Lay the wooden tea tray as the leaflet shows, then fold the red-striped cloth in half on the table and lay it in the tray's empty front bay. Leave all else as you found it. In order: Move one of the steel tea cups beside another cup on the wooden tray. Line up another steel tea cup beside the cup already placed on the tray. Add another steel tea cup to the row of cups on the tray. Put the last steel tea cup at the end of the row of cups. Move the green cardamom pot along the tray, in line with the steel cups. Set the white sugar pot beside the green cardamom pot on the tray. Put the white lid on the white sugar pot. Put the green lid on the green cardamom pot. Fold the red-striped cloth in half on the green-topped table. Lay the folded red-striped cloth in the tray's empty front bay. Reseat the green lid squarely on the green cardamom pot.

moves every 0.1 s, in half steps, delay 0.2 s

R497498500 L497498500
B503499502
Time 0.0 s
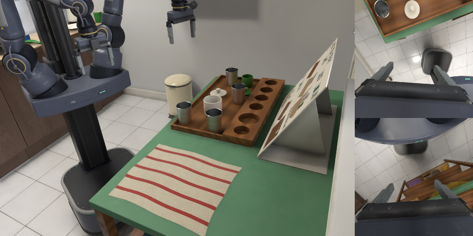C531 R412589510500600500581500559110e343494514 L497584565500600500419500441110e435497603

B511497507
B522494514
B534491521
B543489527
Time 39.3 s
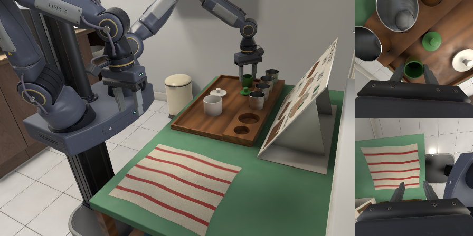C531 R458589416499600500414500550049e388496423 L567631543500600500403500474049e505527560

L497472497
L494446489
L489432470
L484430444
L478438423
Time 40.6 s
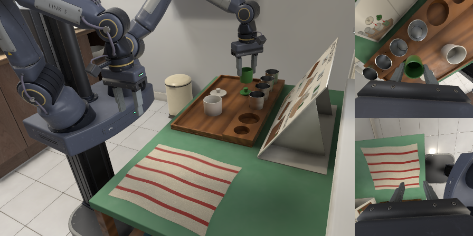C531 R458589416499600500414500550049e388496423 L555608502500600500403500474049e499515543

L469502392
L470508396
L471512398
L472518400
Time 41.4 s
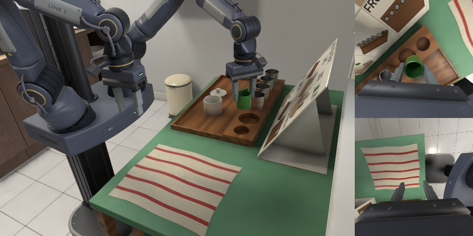C531 R458589416499600500414500550049e388496423 L543613456500600501403500475049e506524516

L492532477
L498518494497498499500
L500504500
L498500501500500500500
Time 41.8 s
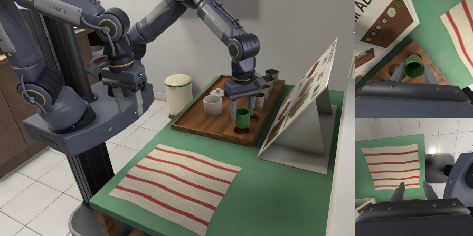C531 R457589415499600500414500550049e387496423 L541622447500600500403500474049e508529509

hold
L498498501
hold
hold
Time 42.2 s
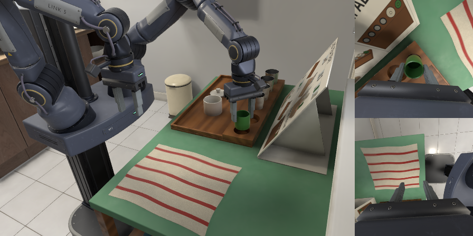C531 R457589415499600500414500550049e388496423 L541622446500600500403500474049e508529509

hold
hold
L499500503
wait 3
L498508505
L496518508
L498522505
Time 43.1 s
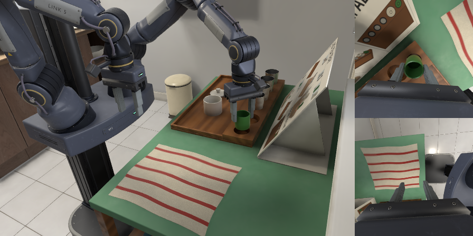C531 R457589416499600500414500550049e388496423 L541622447500600500403500474049e508529509

L499520503
L498520501
L498520501
L498518501
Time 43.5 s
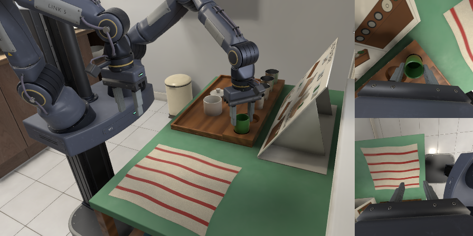C531 R457589416499600500414500550049e388496423 L541627448500600500403500474049e509531509

L499516503
L499510503
hold
hold
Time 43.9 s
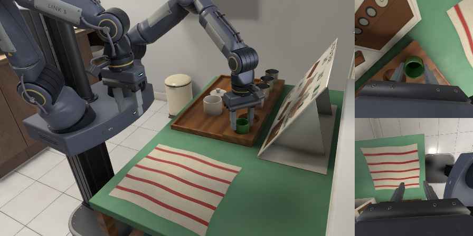C531 R457589416499600500414500550049e388496423 L540631448500600500403500474049e510533508

L498498501
L498498501500500500515
hold
hold
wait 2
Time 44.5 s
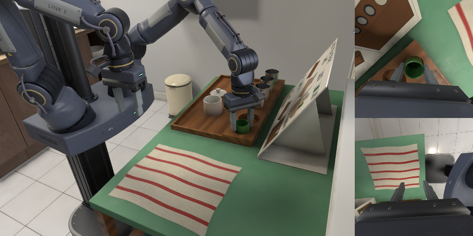C531 R457589416499600500414500550049e388496423 L540631448500600500403500474060e510533508

hold
L500494500
L498476501
L497458503500500500530
L492454514e493478522
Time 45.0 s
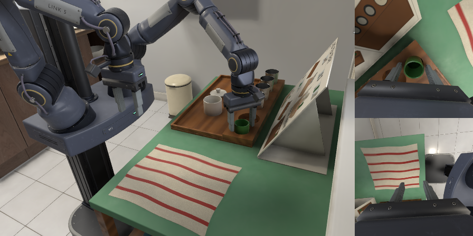C531 R457589416499600500414500550049e388496423 L541631448500600500403500474064e509532508

L485460529
L475466554
L466470576
L459474592
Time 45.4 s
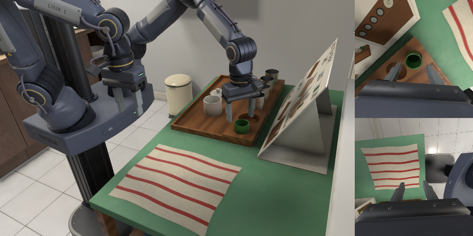C531 R457589416499600500414500550049e388496423 L538622452500600500403500474082e506525516

L457482591
L457488591
L457494592
L459502592
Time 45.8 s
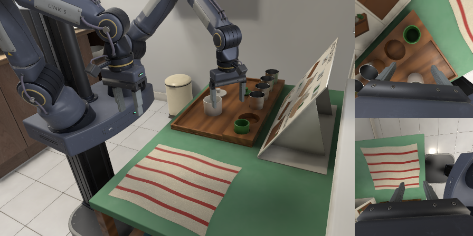C531 R457589416499600500414499550049e388496423 L529617473500600500403500474094e498514531

L461508580
L472514557
L486516531
L494512513
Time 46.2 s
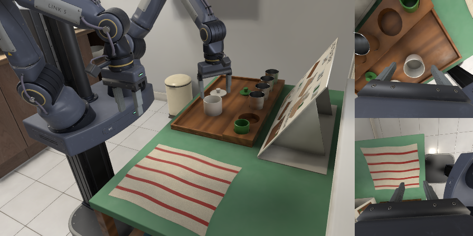C531 R457589416499600500414499550049e388496423 L522618489500600500403500474094e491508541

hold
hold
L498498501
hold
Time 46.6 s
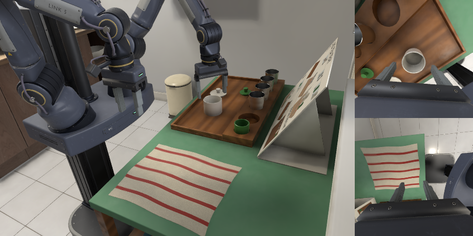C531 R458589416499600500414500550049e388496423 L521620492500600500403500474094e491508542

hold
L499514498
L501530497
L499540498
L500540500
L498532501
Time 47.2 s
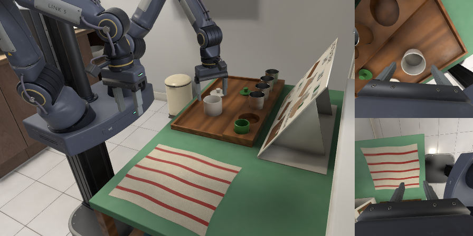C531 R457589416499600500414500550049e388496423 L521625492500600500404500474094e495511539

L498522501
hold
L498502501
hold
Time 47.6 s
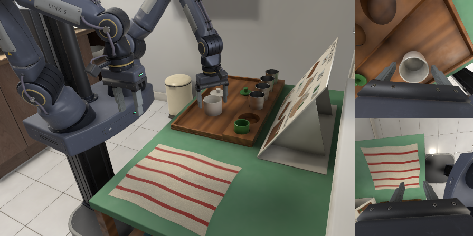C531 R458589416499600500414500550049e388496423 L521631491500600500403500474094e498513537

L498498501500500500460
L498498501500500500460
L498498501500500500460
L498498501500500500460
L498498501500500500460
